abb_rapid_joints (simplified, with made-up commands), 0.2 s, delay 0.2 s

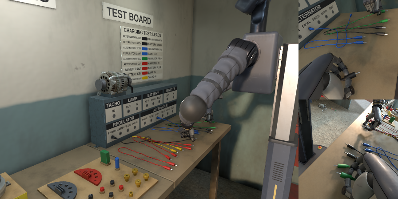R joints 35 59 -73 94 105 -60 -74, 327 -248 25, -28 -2 -96, -7 100 0, 1, tips 18 35 106, 19 57 107, 7 45 63, -10 42 56, -22 41 51. L joints 22 53 -73 113 40 -29 27, 319 101 15, -22 -24 -94, -75 66 0, 0, tips 18 -36 105, 19 -57 107, 7 -46 62, -10 -42 56, -22 -42 50. Torso joints 811. Base. Camera -129 1115 496, 59 -78 -21, -80 -60 0
T_ROB_R: MoveAbsJ [35.0,59.4,-72.7,93.9,105.1,-60.0,-73.8], v10, fine, tool0;
T_ROB_R: g_MoveTo 0.6;
T_ROB_R: Set_thumb [18.3,35.3,105.6];
T_ROB_R: Set_index [18.6,56.9,107.2];
T_ROB_R: Set_middle [6.7,44.7,63.1];
T_ROB_R: Set_ring [-10.3,41.8,56.1];
T_ROB_R: Set_little [-21.6,41.1,51.2];
T_ROB_L: MoveAbsJ [21.7,53.3,-73.3,112.8,39.7,-29.1,26.5], v10, fine, tool0;
T_ROB_L: g_MoveTo 0.0;
T_ROB_L: Set_thumb [17.9,-36.3,105.3];
T_ROB_L: Set_index [18.8,-57.1,107.2];
T_ROB_L: Set_middle [6.7,-45.5,61.5];
T_ROB_L: Set_ring [-10.2,-41.8,55.6];
T_ROB_L: Set_little [-21.9,-42.0,50.4];
Set_torso [811.3];
Set_base [0.0,0.0,0.0];

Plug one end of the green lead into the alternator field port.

T_ROB_R: g_MoveTo 0.0;
T_ROB_R: Set_thumb [19.0,46.7,99.4];
T_ROB_R: Set_index [20.7,45.8,101.2];
T_ROB_R: Set_middle [6.7,44.8,63.1];
T_ROB_R: Set_ring [-10.5,42.0,55.7];
T_ROB_R: Set_little [-21.0,40.7,51.3];
T_ROB_L: MoveAbsJ [22.0,54.0,-72.9,114.3,40.0,-30.1,27.0], v30, fine, tool0;
T_ROB_L: Set_thumb [18.9,-46.5,99.2];
T_ROB_L: Set_index [20.7,-45.1,100.1];
T_ROB_L: Set_middle [6.7,-45.6,61.4];
T_ROB_L: Set_ring [-10.2,-43.8,54.6];
T_ROB_L: Set_little [-22.0,-42.2,50.7];
